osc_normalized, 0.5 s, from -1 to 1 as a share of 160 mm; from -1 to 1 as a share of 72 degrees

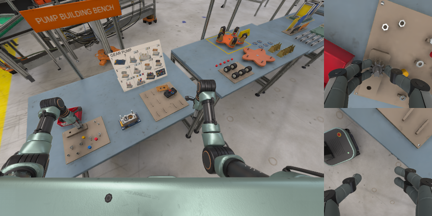R 525 -207 122, 0 0 -100, 95 -31 0, 63, tips 0 -41 145, 12 39 147, -12 39 147. L 473 544 53, 2 2 -100, -71 -70 -2, 22, tips 0 20 145, 12 -19 147, -12 -19 146. Base. Head 0 56. Camera 125 2 777, 55 0 -83, 0 -100 0

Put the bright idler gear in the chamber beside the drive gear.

[0.000, 0.000, 0.000, 0.000, 0.000, 0.000, 0.00, 0.000, 0.000, 0.000, 0.000, 0.000, 0.000, 0.000, 0.000, 0.000, 0.095, -0.449, 0.174, -0.001, 0.000, 0.021, 0.89, 0.000, 0.000, 0.000, 0.000, 0.000, 0.000, 0.000, 0.000, 0.000, 0.000, 0.000, 0.000, 0.000, 0.000]
